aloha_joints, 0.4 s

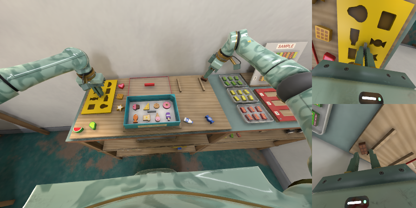R joints 81 40 -66 56 -130 97 112, 641 -352 62, 13 16 -98, -77 64 0, 30. L joints 88 44 -89 84 112 -98 69, 556 280 39, 0 0 -100, 1 100 0, 7. Torso joints 284. Base. Camera 159 -5 487, 56 -4 -83, -7 -100 0
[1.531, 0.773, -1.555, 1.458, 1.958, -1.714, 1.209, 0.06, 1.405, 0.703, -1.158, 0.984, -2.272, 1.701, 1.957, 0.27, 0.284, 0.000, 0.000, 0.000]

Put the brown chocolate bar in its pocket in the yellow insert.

[1.569, 0.778, -1.554, 1.496, 1.999, -1.760, 1.226, 0.00, 1.391, 0.697, -1.154, 0.965, -2.269, 1.681, 1.950, 0.27, 0.284, 0.000, 0.000, 0.000]
